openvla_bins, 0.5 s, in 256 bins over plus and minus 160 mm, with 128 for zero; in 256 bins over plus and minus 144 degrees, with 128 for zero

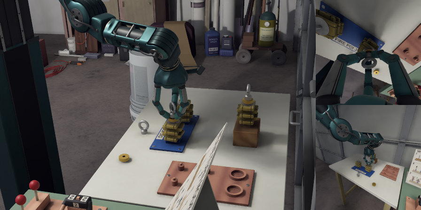R 43 23 1259, 5 91 41, -25 41 -88, 15, tips 0 -14 152, 15 8 153, -14 8 153. Base. Camera 647, -5 -91 -42

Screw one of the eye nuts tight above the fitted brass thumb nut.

128 128 128 131 178 151 0 128 128 128 128 128 128 128 128 128 128 128 128
